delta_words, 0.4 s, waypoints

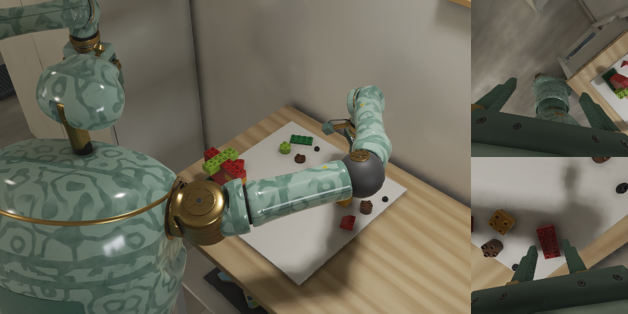R 274 1011 1056, 0 100 0, -19 0 98, 43. L -374 786 1132, 0 100 0, 97 0 -25, 110. Base. Camera 1822, -3 67 74, 100 4 0

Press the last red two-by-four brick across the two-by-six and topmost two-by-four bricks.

R down 4 tipaway 0 L right 0 B500500500
